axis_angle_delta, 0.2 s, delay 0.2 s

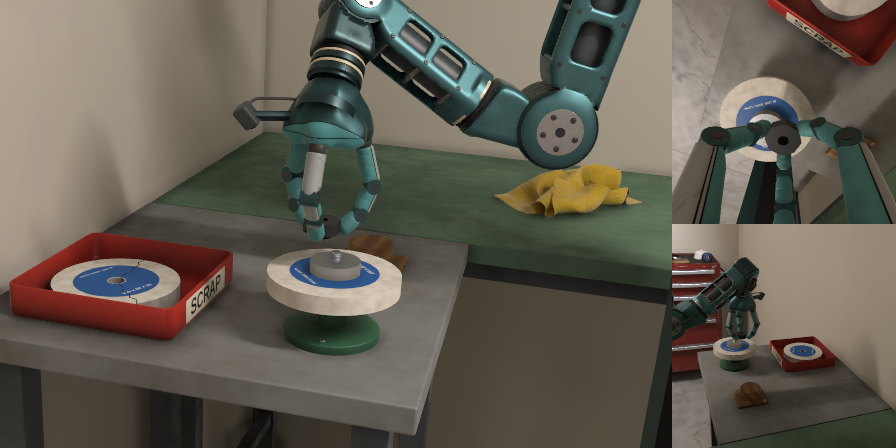R 399 76 126, 1 -1 -100, -24 -97 0, 33, tips 0 -25 152, 22 12 152, -21 12 152. Base. Camera 365 1029 434, 2 -95 -31, -100 -4 6

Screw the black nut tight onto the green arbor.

position: -1.8 2.1 -0.4; rotation: 0.04 0.02 1.00 11.1; gripper: 1.8; thumb: 0.0 2.6 -1.3; index: -2.9 -1.8 -1.9; middle: 3.0 -1.9 -2.0
base: 0.0 0.0 0.0
